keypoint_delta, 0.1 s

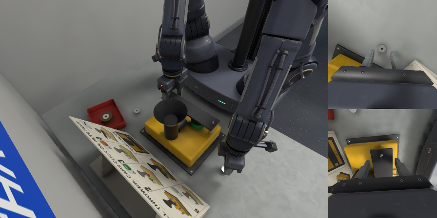R 9 537 513, 0 100 0, 69 0 72, 68. L 184 619 270, 0 100 0, -24 0 -97, 44. Base. Camera 676, -4 76 65, 100 5 0

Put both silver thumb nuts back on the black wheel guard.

R500495500 L500500500 B500500500
